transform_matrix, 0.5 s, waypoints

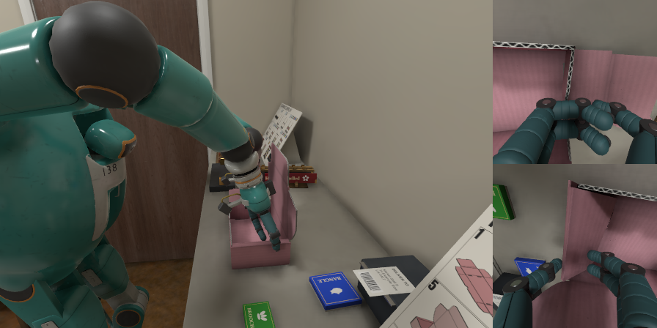R 522 -157 67, 31 -5 -95, -20 97 -12, 36, tips 0 -27 145, 12 26 147, -12 26 146. L 497 51 27, 2 17 -98, 1 98 17, 0, tips 0 31 129, 12 23 93, -12 23 89. Base. Camera 430 -646 425, 8 94 -33, 100 -9 -2
right matrix: -0.931 -0.202 0.305 0.522 -0.227 0.972 -0.051 -0.157 -0.287 -0.117 -0.951 0.067; gripper: 0.036; thumb: 0.000 -0.027 0.145; index: 0.012 0.026 0.147; middle: -0.012 0.026 0.146
left matrix: -1.000 0.010 0.019 0.497 0.013 0.985 0.172 0.051 -0.017 0.172 -0.985 0.027; gripper: 0.000; thumb: 0.000 0.031 0.129; index: 0.012 0.023 0.093; middle: -0.012 0.023 0.089
base: 0.000 0.000 0.000

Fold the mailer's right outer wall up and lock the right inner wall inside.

right matrix: -0.769 -0.458 0.446 0.522 -0.545 0.834 -0.085 -0.160 -0.333 -0.309 -0.891 0.060; gripper: 0.033; thumb: 0.000 -0.025 0.145; index: 0.012 0.026 0.146
left matrix: -1.000 0.013 0.013 0.494 0.016 0.982 0.186 0.054 -0.010 0.186 -0.983 0.016; thumb: 0.000 0.031 0.130; index: 0.012 0.021 0.097; middle: -0.012 0.021 0.094
